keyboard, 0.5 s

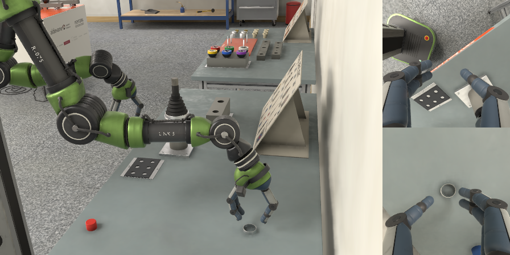R 124 656 896, 0 100 0, -92 0 40, 45, tips 0 -31 145, 12 30 146, -12 30 147. L -260 604 1424, 0 100 0, 84 0 54, 50, tips 0 35 146, 12 -33 147, -12 -33 147. Base. Camera 706, -2 41 91, 100 5 0

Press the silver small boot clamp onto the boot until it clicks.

R> a3 f15 L> f1 x1
